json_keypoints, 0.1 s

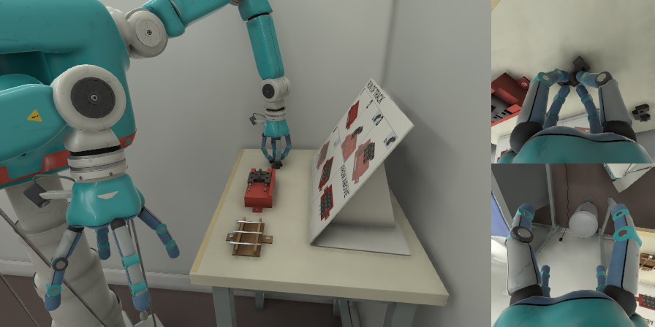R 399 44 149, 19 -12 -97, 2 99 -12, 126, tips 0 -73 123, 72 0 123, 0 72 123, -72 0 123. L 115 617 31, 0 0 -100, -82 57 -1, 19, tips 0 16 123, 16 0 123, 0 -16 123, -16 0 123. Base. Camera 724 -9 426, -70 57 -43, 65 76 -5
{"right": {"points": [376.1, 58.2, 265.9, 397.1, -28.7, 157.5, 400.1, 116.3, 140.2], "thumb": [0.0, -72.6, 123.2], "index": [72.4, 0.0, 123.3], "middle": [0.0, 72.4, 123.3], "ring": [-72.4, 0.0, 123.3]}, "left": {"points": [114.5, 617.2, 151.4, 99.3, 627.9, 31.3, 130.8, 605.7, 31.5], "thumb": [0.0, 15.9, 123.3], "index": [16.5, 0.0, 123.5], "middle": [0.0, -16.0, 123.1], "ring": [-16.3, 0.0, 123.1]}, "base": [0.0, 0.0, 0.000]}

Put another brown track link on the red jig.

{"right": {"points": [376.1, 57.8, 265.9, 397.1, -29.1, 157.5, 400.1, 116.0, 140.3], "index": [72.3, 0.0, 123.3]}, "left": {"points": [114.2, 617.7, 144.6, 99.0, 628.3, 24.5, 130.6, 606.3, 24.7], "thumb": [0.0, 16.0, 123.3], "index": [16.4, 0.0, 123.9], "middle": [0.0, -16.2, 123.1], "ring": [-16.4, 0.0, 123.1]}}
